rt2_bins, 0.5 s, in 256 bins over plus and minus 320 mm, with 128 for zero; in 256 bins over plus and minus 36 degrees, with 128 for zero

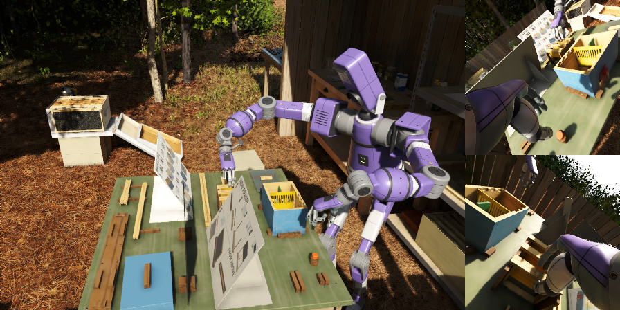R 563 -391 122, 9 11 -99, 61 78 14, 29, tips 14 25 125, 23 69 126, 7 70 126, -10 40 66. L 604 117 178, 0 0 -100, -45 89 0, 33, tips 15 -23 125, 23 -70 125, 6 -70 126, -10 -40 66. Base. Camera 1627 635 988, -65 -62 -44, -69 72 1

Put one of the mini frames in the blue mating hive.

0 128 128 125 128 128 128 183 128 129 128 128 127 128 128 127 128 128 128 128 128 128 128 128 128 128 167 128 128 128 128 128 128 128 128 128 128 128 128 128 128 128
